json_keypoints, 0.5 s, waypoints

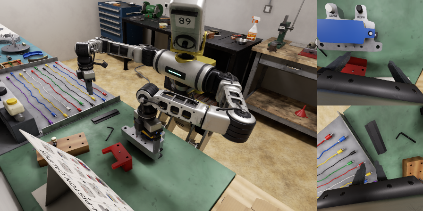R 380 -311 148, 0 0 -100, 31 95 0, 28. L 403 114 117, 0 0 -100, 19 98 0, 110. Base. Camera 809 505 664, -63 -54 -56, -67 74 6
{"right": {"points": [379.9, -310.3, 267.9, 373.1, -333.2, 147.9, 387.7, -287.9, 147.8]}, "left": {"points": [403.0, 113.5, 237.4, 415.4, 177.6, 117.6, 390.6, 50.4, 117.2]}, "base": [0.0, 0.0, 0.000]}

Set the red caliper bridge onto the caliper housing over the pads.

{"right": {"points": [380.2, -309.9, 268.3, 373.3, -332.7, 148.3, 387.9, -287.4, 148.3]}, "left": {"points": [403.3, 113.5, 237.3, 415.7, 177.8, 117.5, 390.8, 50.2, 117.0]}, "base": [62.2, 0.0, 0.000]}
